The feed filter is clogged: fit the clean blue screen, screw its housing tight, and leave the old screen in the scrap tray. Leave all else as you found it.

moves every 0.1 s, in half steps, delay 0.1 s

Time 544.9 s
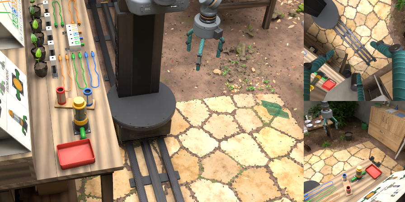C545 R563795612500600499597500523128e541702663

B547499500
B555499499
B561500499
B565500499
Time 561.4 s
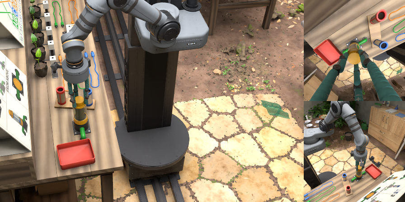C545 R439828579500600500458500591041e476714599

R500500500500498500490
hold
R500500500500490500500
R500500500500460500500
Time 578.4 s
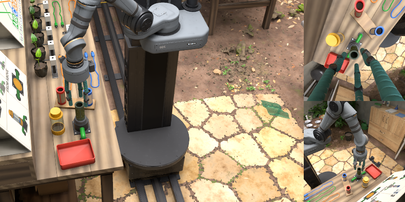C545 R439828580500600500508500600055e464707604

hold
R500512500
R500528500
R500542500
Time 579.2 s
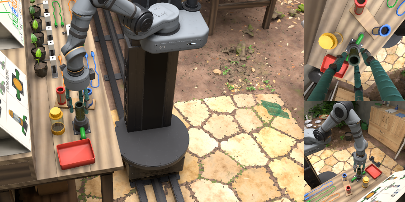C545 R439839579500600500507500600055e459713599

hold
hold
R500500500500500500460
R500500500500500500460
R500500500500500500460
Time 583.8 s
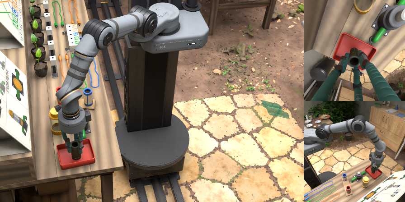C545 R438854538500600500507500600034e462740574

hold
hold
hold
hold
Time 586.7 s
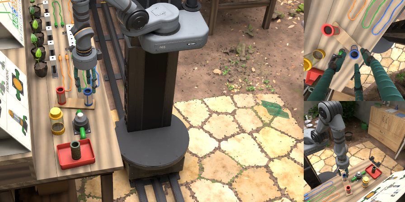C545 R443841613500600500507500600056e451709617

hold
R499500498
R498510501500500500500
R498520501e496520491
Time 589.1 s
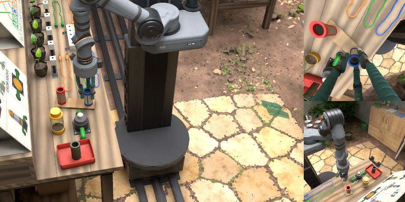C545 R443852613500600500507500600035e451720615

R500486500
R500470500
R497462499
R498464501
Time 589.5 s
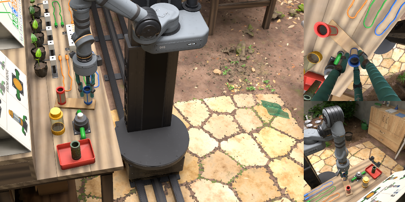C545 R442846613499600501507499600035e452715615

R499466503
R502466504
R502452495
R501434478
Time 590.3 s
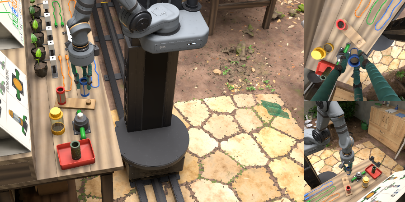C545 R441827601500600500508500600035e464702617

R487502407
R489506415
R492516440
R496526469
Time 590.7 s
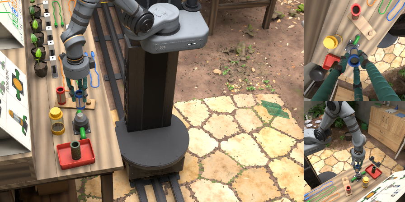C545 R439827582501600501507499600035e464706606

R498524490
R499512498
hold
hold
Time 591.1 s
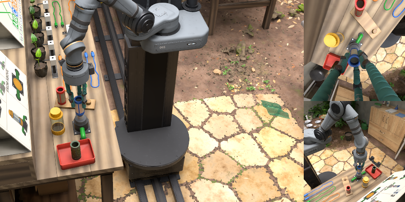C545 R439831579500600500507500600035e463709602

R498510501
R498520501
R498526501
R500526500501500502500
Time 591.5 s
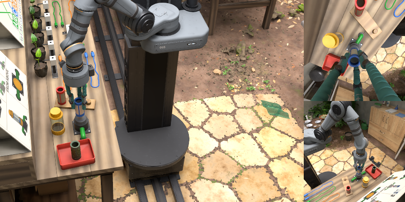C545 R438835579500600500507500600035e461711600

R503524501
R503522501
R500514500
R500504500
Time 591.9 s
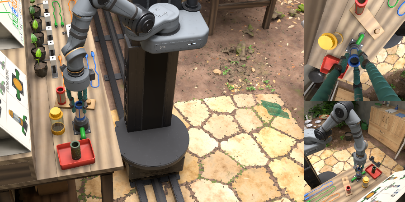C545 R439839579500600500507500600035e459714598

hold
hold
R501500502500500500515
hold
hold
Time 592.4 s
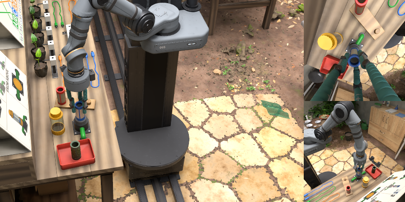C545 R439839580500600500507500600040e459714598

hold
hold
hold
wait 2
R499482498
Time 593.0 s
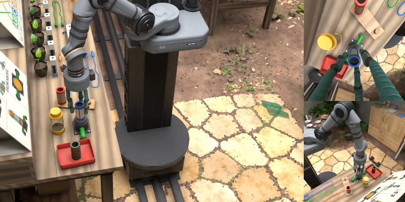C545 R439839580500600500507500600050e459714598

R497462499500500500510
R488440497
R473432495
R440454486
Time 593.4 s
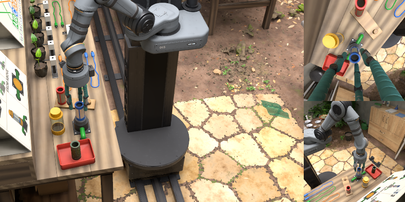C545 R438832579499600500507500600056e462710601

R411486480
R401512477
R413522479
R446530488
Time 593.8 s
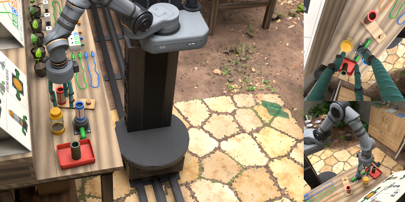C545 R422827575500600500507500600060e455714602

R477536493
R492526497
R497510499
hold
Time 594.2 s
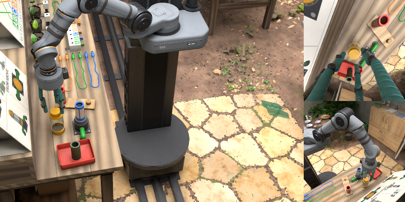C545 R414833573500600500507500600060e449721600

R500500500500500500500
hold
hold
R501516502
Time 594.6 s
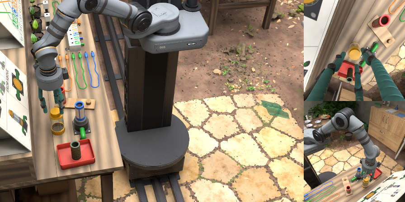C545 R414833573500600500507500600060e449721600

R502530504
R502534504
R501528502
R501516502
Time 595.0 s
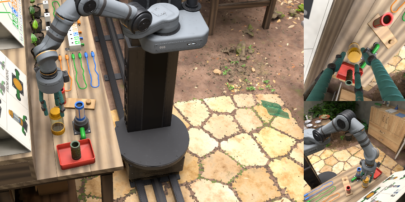C545 R414839574500600500507500600060e447724599

hold
R500500500
R500500500500500500460
R500500500500500500460
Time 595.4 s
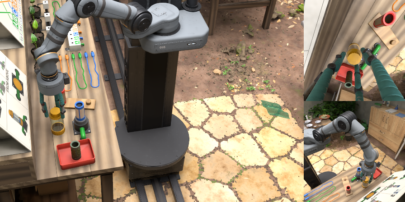C545 R414840574500600500507500600060e447725599

R500500500500500500460
R500500500500500500460
R500500500500500500460
R500500500500500500460
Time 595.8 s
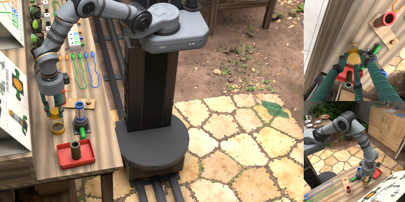C545 R414840574500600500507500600041e447725599

R500500500500500500490
R500500500500500500490
R500500500500500500490
hold
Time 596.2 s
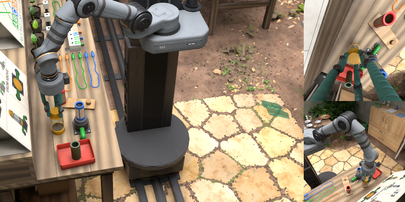C545 R414840574500600500507500600040e447725599

hold
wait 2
R500482500
R500458500
R499430498
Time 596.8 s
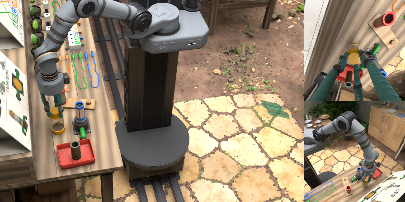C545 R414839574500600500507500600040e447724599

R500410500
R497396499
R500392500
R504392500
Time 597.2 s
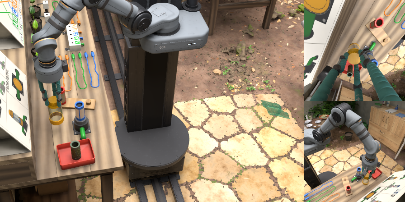C545 R414821574499600500507500600040e453715604

R517396503500498500500
R549420510502488499500
R581450518502476499500
R597478519502470499500
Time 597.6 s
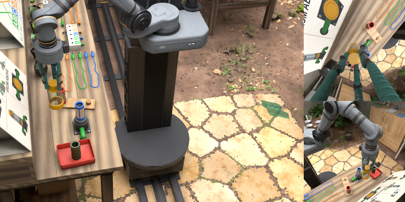C545 R421799576499600500501500600040e466703612

R593498519501472497500
R566518514501480497500
R534530506
R512524503
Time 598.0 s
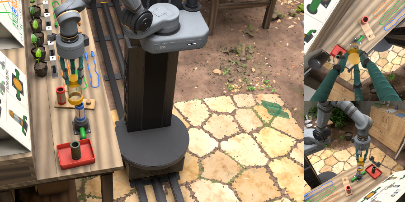C545 R437799579499600500485500599040e475698615

hold
hold
R500500500
hold
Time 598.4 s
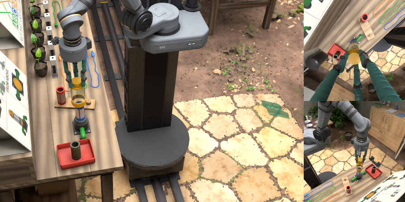C545 R439802580500600500484500599040e474698614

hold
R501514502500492500500
R501528502500482500500
R499544503500474500500
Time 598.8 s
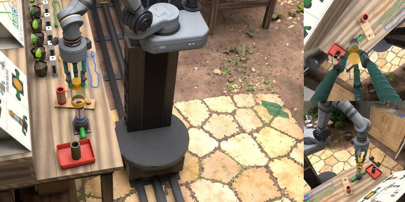C545 R439803579500600500482500598040e474699614

R498552501500470500500
R501558502500468500500
R500556500498468501500
R503548501498474501500
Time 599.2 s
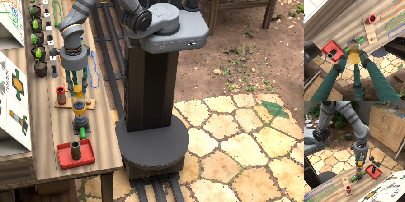C545 R438816580500600501459499591040e468703609

R501538502500482500500
R500530500500490500500
R500524500e481512498
R502520499
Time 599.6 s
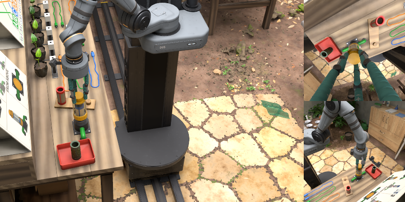C545 R438824580500600500448499586040e464706607

R502516499
R502510499
hold
hold
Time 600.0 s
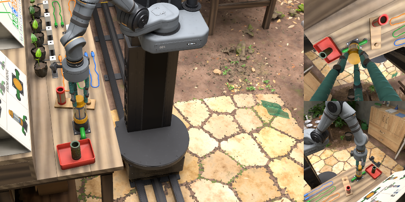C545 R439827579499600500448500586040e463707606

R500502500502520499500
R500502500502542499500
R500502500500564500500
R500502500500582500500
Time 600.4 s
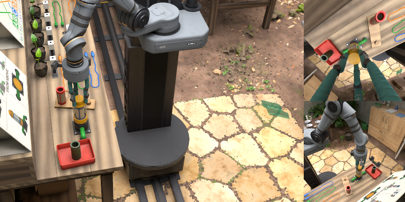C545 R439827579499600500462500592040e463707606

R500502500502596499500
R500502500502604499500
R500502500502606499500
R500502500502606499500
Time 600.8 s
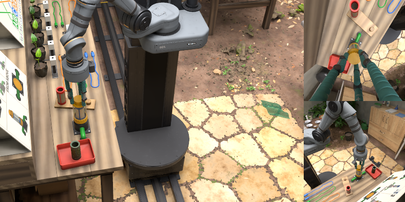C545 R439827579500600500528500596040e464707605

R500502500502606499500
R500502500502606499500
R500502500502608499500
R500502500502608499500
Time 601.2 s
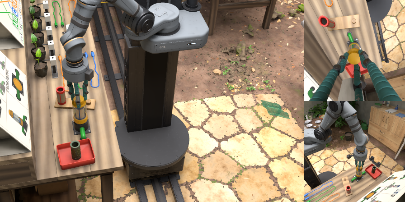C545 R439827579500600500588500547040e465707603

R500502500502606499500
R500502500502606499500
R500502500502606499500
R500502500502606499500
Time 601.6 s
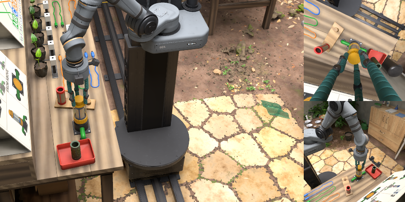C545 R439827579500600499595500470040e466707602

R500502500502608499500
R500502500502608499500
R500502500502606499500
R500502500502606499500
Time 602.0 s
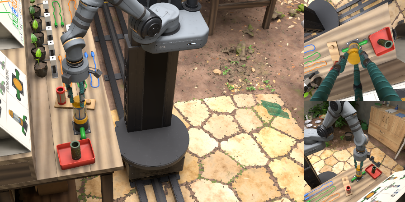C545 R439827579499600499536499407040e469708601

R500502500502608499500
R500502500502606499500
R500502500502606499500
R500502500502608499500
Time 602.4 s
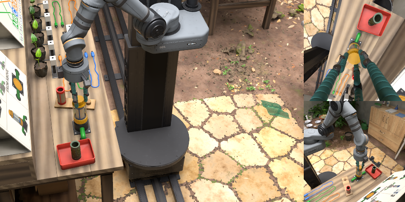C545 R439827579499600499459499409040e471709600

R500502500502608499500
R500502500502606499500
R500502500501606497500
R500502500501608497500
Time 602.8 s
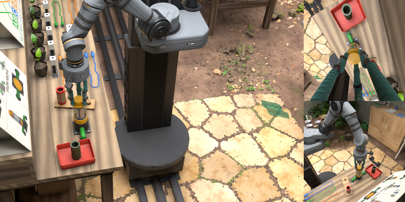C545 R439827579499600500410499457040e472710599

R500502500502606499500
R500502500502606499500
R500502500502608499500
R500502500502606499500
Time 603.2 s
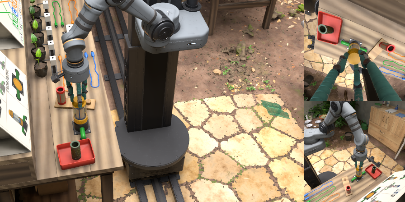C545 R439827579499600500406499534040e474711599

R500502500502596499500
R500502500500580500500
R500502500500548500500
hold
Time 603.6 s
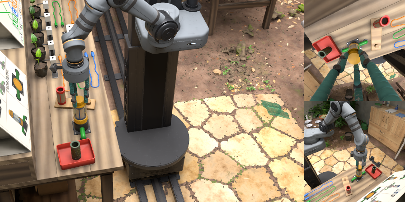C545 R439827579499600500454500589040e476713599

hold
hold
R500502500499500498513
hold
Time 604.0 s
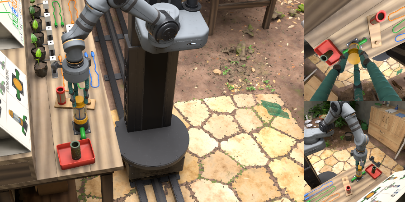C545 R439827579499600500457500590040e476713599

R500500500500498500500
hold
hold
hold
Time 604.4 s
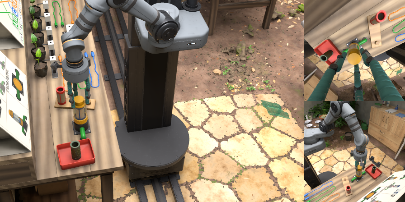C545 R439827580500600500457500590053e476713599

R500500500500482500500
R500498500500450500500
R500498500500422500500
R498500501500402500500
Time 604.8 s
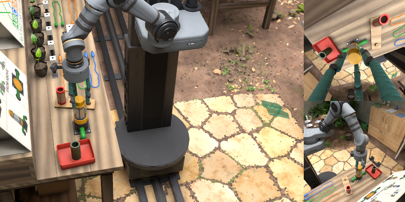C545 R439827579500600500442500582053e476712599

R499500498499392498500
R500500500499390498500
R500500500500390500500
R500500500500388500500
